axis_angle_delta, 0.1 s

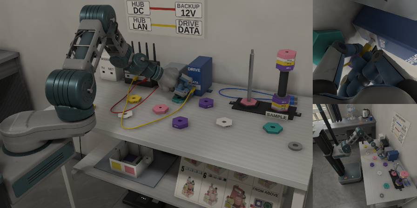R 673 -280 847, 53 -64 -55, -7 -68 73, 0, tips 0 -18 159, -22 0 87, 0 -18 116, 11 0 139. Base. Camera -444 -808 1442, 75 48 -47, 50 -86 -7

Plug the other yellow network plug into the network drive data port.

position: 0.1 0.0 0.0; rotation: 0.15 -0.97 0.20 0.3; thumb: 0.0 3.0 -1.9; index: -0.1 0.0 1.0; middle: 0.0 -0.6 -1.4; ring: -1.3 0.0 1.2
base: 0.0 0.0 0.0
